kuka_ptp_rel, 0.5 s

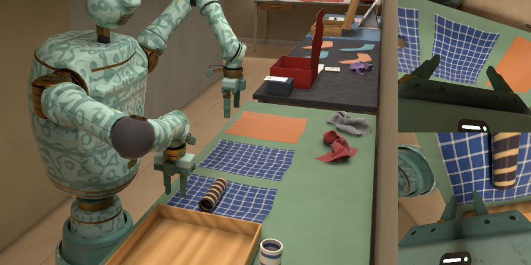R joints 97 28 -109 127 -130 87 -14, 338 -79 854, 0 4 -100, 100 0 0, 36. L joints -14 137 8 127 133 -58 55, 388 325 982, 0 0 -100, 0 100 0, 110. Torso joints 286. Base. Camera 807 -1144 1512, -32 87 -38, 94 35 0

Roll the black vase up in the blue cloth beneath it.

R: PTP_REL {A1 -0.43, A2 -0.68, A3 -1.08, A4 0.16, A5 -1.40, A6 0.56, A7 1.22}
L: PTP_REL {A1 0.14, A2 -0.09, A3 -0.10, A4 -0.02, A5 0.05, A6 -0.12, A7 -0.08}
